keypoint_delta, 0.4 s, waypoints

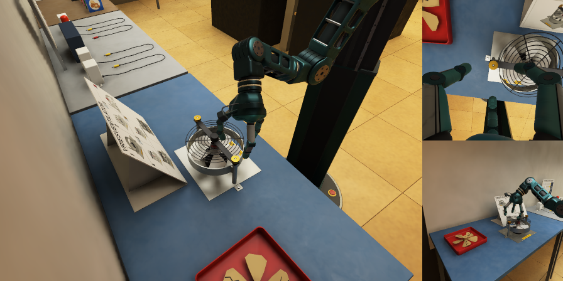R 66 521 492, -12 99 -12, -18 10 98, 89, tips 0 -53 152, 46 27 152, -46 26 152. Base. Camera 717, -3 72 69, 100 4 0

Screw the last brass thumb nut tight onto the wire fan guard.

R546491535439460460464500465t500500500i500501500m500501500 B500500500
